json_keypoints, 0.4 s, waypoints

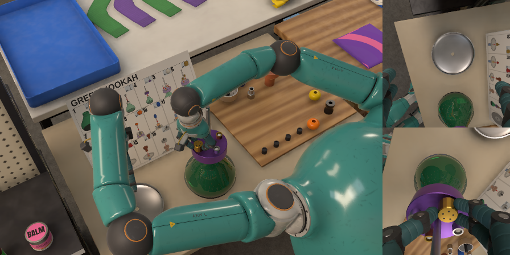R 415 184 213, 10 -21 -97, 91 41 1, 19, tips 0 -18 146, 12 17 146, -12 18 147. L 453 405 273, 1 0 -100, 93 -36 0, 126, tips 0 75 145, 12 -74 147, -12 -74 147. Base. Camera -228 661 1231, 53 -37 -76, -63 -78 -5
{"right": {"points": [402.5, 209.1, 329.9, 396.6, 176.5, 212.9, 432.4, 192.4, 213.3], "thumb": [0.0, -18.4, 145.6], "index": [11.5, 17.5, 146.3], "middle": [-11.5, 18.4, 146.9]}, "left": {"points": [452.0, 404.3, 393.4, 520.9, 378.4, 273.8, 384.5, 430.7, 273.1], "thumb": [0.0, 75.1, 145.4], "index": [11.5, -74.0, 146.6], "middle": [-11.5, -74.0, 146.6]}, "base": [0.0, 0.0, 0.000]}

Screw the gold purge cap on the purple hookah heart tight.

{"right": {"points": [428.0, 209.8, 329.8, 405.8, 191.1, 212.7, 426.5, 179.5, 213.1], "thumb": [0.0, -10.8, 142.6], "index": [11.5, 12.0, 144.8], "middle": [-11.5, 10.8, 144.8]}, "left": {"points": [452.0, 404.1, 393.5, 520.9, 378.2, 273.9, 384.5, 430.5, 273.2]}, "base": [0.0, 0.1, 0.000]}
